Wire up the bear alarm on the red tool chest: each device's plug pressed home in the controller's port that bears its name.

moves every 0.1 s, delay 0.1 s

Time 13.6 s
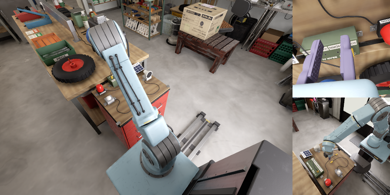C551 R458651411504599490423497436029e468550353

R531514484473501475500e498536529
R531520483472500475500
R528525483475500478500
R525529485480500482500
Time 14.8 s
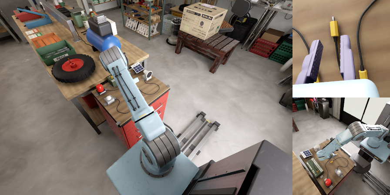C552 R478672399544571445422500438029e464578370

R501501499500500500497
R505506497500502500497
R510513494500504500495
R512517493500504500500
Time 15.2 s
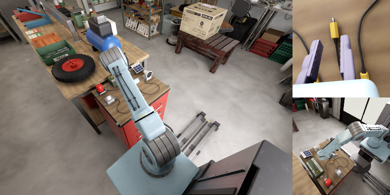C552 R481675397542571443419500441029e464579370

R510517493500503500500
R507515495
R504512497500501500495
R503507499
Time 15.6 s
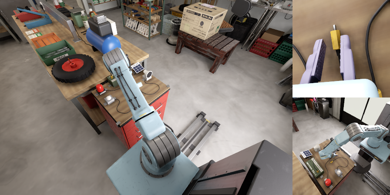C552 R484681395540571442418500443020e466583372

R503503501
hold
hold
R500500500500500500480
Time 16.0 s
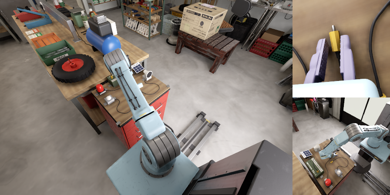C552 R484682395540571442418500443018e466583373

hold
hold
hold
hold
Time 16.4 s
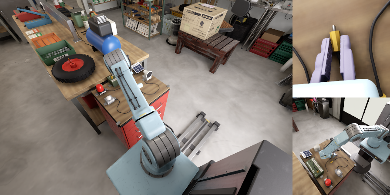C552 R484682395540571442418500443013e466583373

hold
R497492505
R494482511
R491474518503500502500
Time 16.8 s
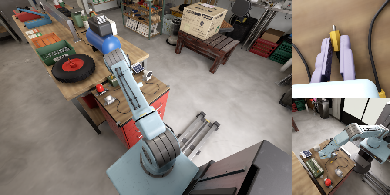C552 R483677399540571442418500443013e466582372

R489469524507500506500
R486467530513499513500
R484468534520499519500
R484472535524499522500
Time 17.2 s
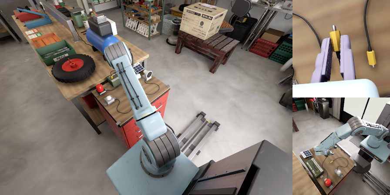C552 R477665410527586457419497441013e472569369

R485478534526499523500
R486484533527499523500
R487489530528499523500
R488492529528499523500
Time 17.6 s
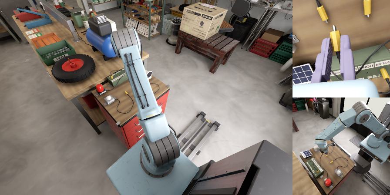C552 R471657425492600500423494437013e484554365

R489493529527499522500
R490495526524499519500
R491497523520500515500e539500509
R491499521518500513500e542508512
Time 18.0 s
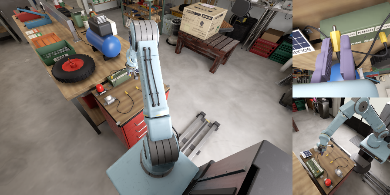C552 R466655436467589532425496434013e501551367

R489500524518500513500
R487501530518500513500
R485501533515500512500
R484503533510501508500
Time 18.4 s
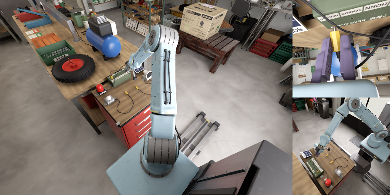C552 R460656449453573550426499433013e520562375

R485507529
R487512521501500501500
R492514514
R496513508
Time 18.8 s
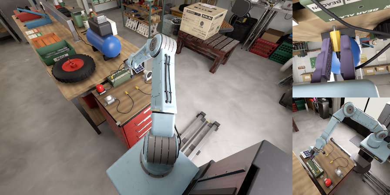C552 R455660458452571552426500433013e517571380

R498510503
hold
R500501500
hold
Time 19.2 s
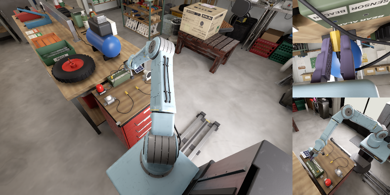C552 R455662458452571552426500433013e516574381

hold
R499501501
R498502502
R498503501
R499503501
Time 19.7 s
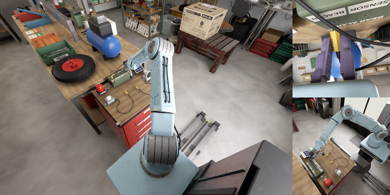C552 R454663458452571552426500433013e516575381

R500504500
R500506500
R500508500
R500509500
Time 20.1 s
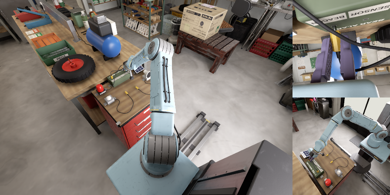C551 R454664459452571552426500433013e516576382

R500511500
R500513500
R500513500
R500510500
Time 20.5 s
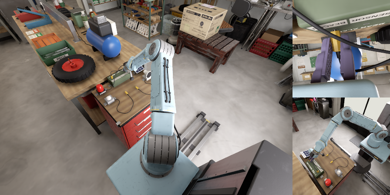C551 R454666459452570553426500433013e517578383

hold
hold
R500506500
R500502500
R500500500
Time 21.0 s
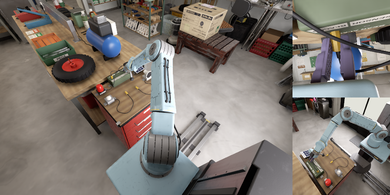C552 R454666459452570552426500433013e517578382

R500499500
R500498500
hold
hold
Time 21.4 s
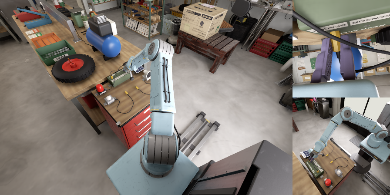C552 R454666458452571552426500433013e516577382

R500499500501500500510
hold
R500500499
R500501498
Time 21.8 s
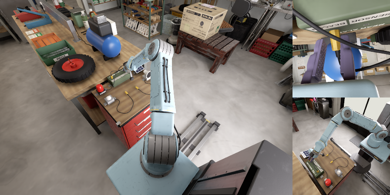C552 R454666458452571553426500433023e516577382

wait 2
R499500500
hold
R500499499
R505493494
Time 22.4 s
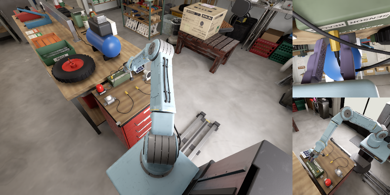C552 R454665458452571553426500433023e516577382

R510485488500499500500
R516478482503495497500
R519476478507490492500
R518478478511483487500
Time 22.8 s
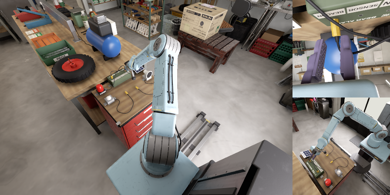C552 R461656449453571553434511426023e524567377

R515484480515477483500
R512489482517475482500
R511492483517474481503
R509495484517474481500
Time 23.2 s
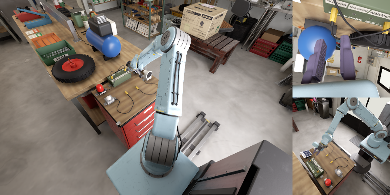C552 R466651441452571552473545415026e529559371

R507497484517475482500
R505499485517475482500
R504500485517475481500
R502502485517474481500
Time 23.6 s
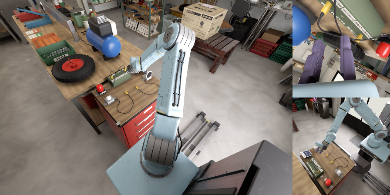C552 R469651435452571552521567429026e530554368

R501502486517474482500
R501503487517475482500e494493496
R500502486518475482503
R499503486518474481500
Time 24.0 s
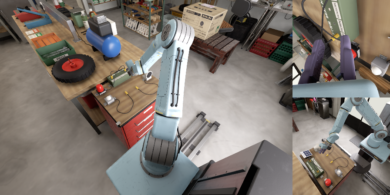C552 R469651429452571552558570458028e527551366

R499504486517474481500
R498505486517475482500
R498506486517475482500
R497507486518475481500
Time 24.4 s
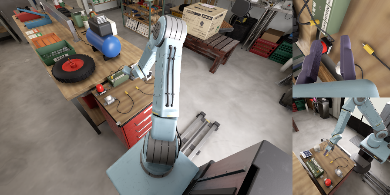C552 R468654422451571552585552510029e517547364

R498508485518475481500e473496497
R498510485517475482500
R499514485517475482500
R498519483517475482500
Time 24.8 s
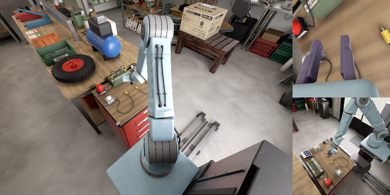C552 R467659416451570551583519553029e505546363

R498523483516478483500e458511503
R500524485510486489500e460516504
R500524488504493495500e469518506
R502520491501498498500e480516507
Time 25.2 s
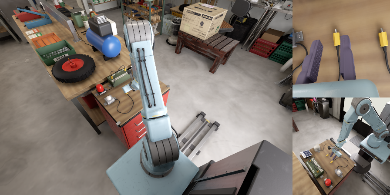C552 R467668410451571551573501569029e490553365

R501514494e487512505
R500507497
hold
hold
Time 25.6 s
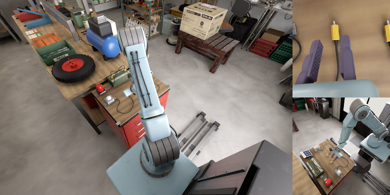C552 R467672408452571551573500568029e486556367

R496508502500503500497e487508501
R492515504500506500495e475516502
R490518505500506500500e477518504
R492518505500504500500
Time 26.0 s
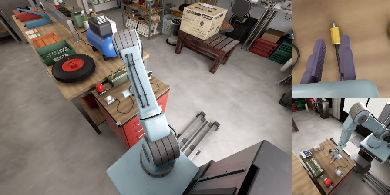C552 R465677410455571554577500564024e479561368

R495516504
R496512502500501500496
R497506500
R498502499
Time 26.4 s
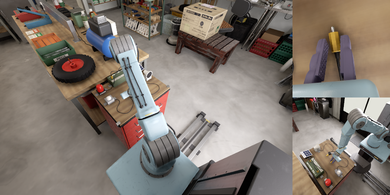C552 R463682411456571555578500562020e476566370

R499500499
hold
R500500500500499500479
hold
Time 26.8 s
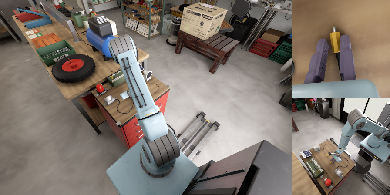C552 R463682411456571555578500563014e476566370

hold
hold
hold
hold
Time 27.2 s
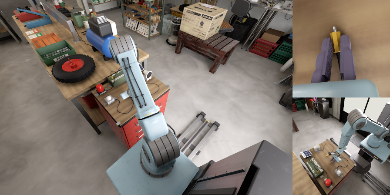C552 R463682411456571555578500563013e476566370

R500490500499502501500
R499480500498505503500
R499474499492512510500
R498474499486520517500
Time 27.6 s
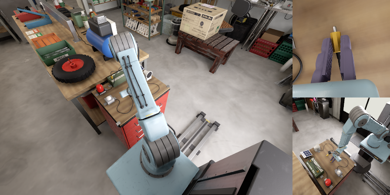C552 R462675411456571555583509555013e479559367

R498476500484524519500
R497479501484525520500e530482495
R497482502484525520500e530486497
R497483503483524520500
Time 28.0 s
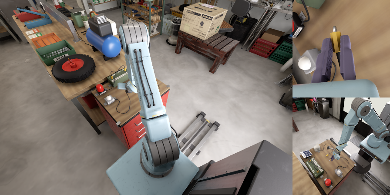C552 R461666411455571555588544515013e492551365

R496484504483524520500
R497485506483525520500
R497486508484524519500
R498487509484524519500
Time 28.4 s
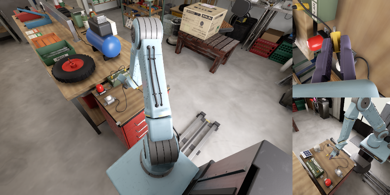C552 R460659414454571554569566471013e502547364

R499489511483524520500
R499491513483525520500
R499493515483525519500e524506506
R498494515484524519500
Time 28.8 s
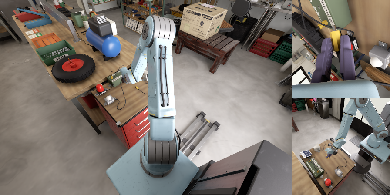C552 R459655420454571553524568431013e513548365

R499495517483524520500
R498496517483525519500
R497496518483525519500
R496497519483524519500
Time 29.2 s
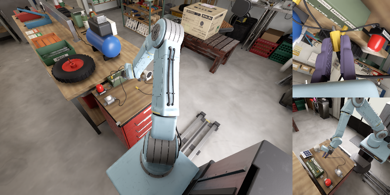C552 R458653427453571553477548415013e520552368

R497500521483525519500
R495502521483525519500
R494505522483525519500
R492508524484523518500
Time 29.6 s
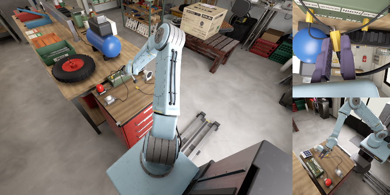C552 R456654436453571552441519421013e522559372

R488511526488517514500
R486513526493510508500
R485513523497505503500
R487512518
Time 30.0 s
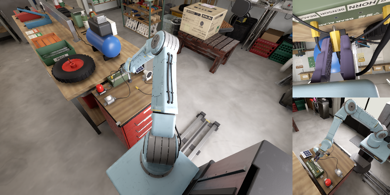C552 R450660448452571552426500433013e517568378

R490509513
R493506509
R496502504
hold
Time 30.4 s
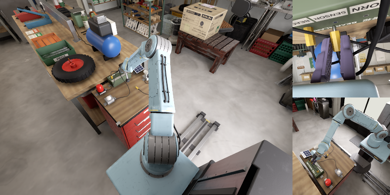C552 R447662451452571552426500433013e512571380

hold
hold
R498501501
R497502501
R497503501
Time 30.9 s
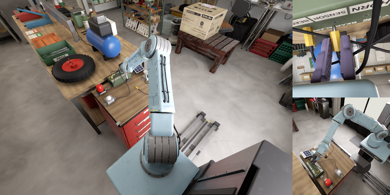C552 R446663451452571552426500433013e512572380

R499503500
R500504500
R500505500
R500508500
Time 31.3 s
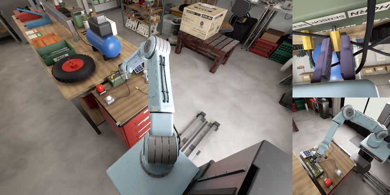C551 R446664451452570553426500433013e512573381

R500510500
R500512500499500500500
R500513501
R500513501
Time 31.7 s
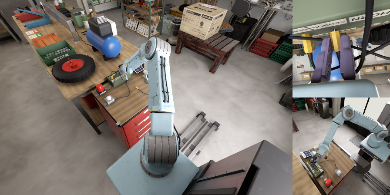C551 R446666451452570553426501433013e512575382

R500510500
hold
hold
R500506500
R500502500
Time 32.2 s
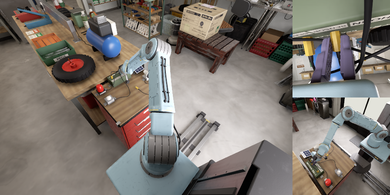C551 R446666451452569554426501433013e513575382

R500500500
R500499500
R500498500
hold
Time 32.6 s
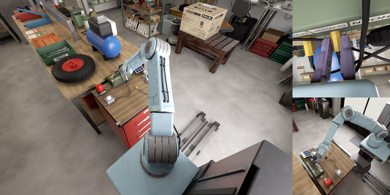C552 R446666451452571552426500433013e512574381

hold
R500499500500500500510
hold
R500500499
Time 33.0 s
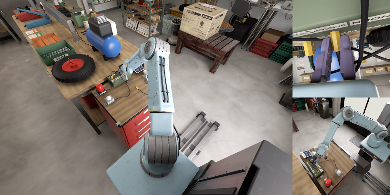C552 R446665451452571552426500433023e512574381

R499501498
hold
hold
hold
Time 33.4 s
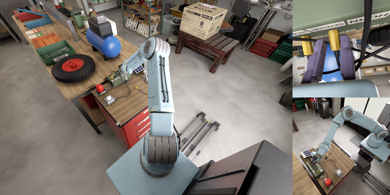C552 R446665451452571552426500433023e511574381

R505493494
R510486489500501501500
R516478483497505504500
R519476481493510507500
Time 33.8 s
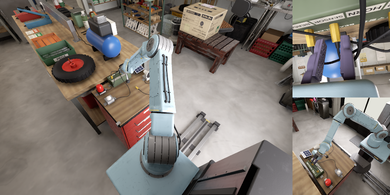C552 R450660446452570553424497435023e516568378

R518477482488516512500
R516482485484521517500e527487490
R513486487482524519500e527493492
R513489489482525519503e524495493
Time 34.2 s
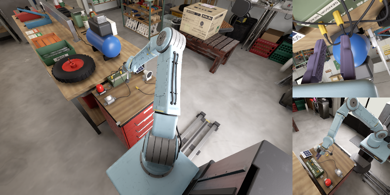C552 R457651438452571552412463469023e527561373

R512492490482524519500
R513494492482524518500
R513496492482524519500
R512497492482524519500
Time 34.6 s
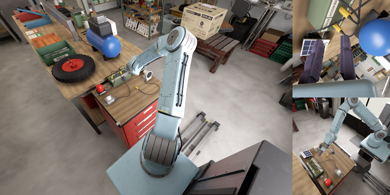C552 R462649435451571551421439509026e537561371

R514499493482524518500
R513501493482524518500
R514502494482524518500
R515503495482524518503e528518498
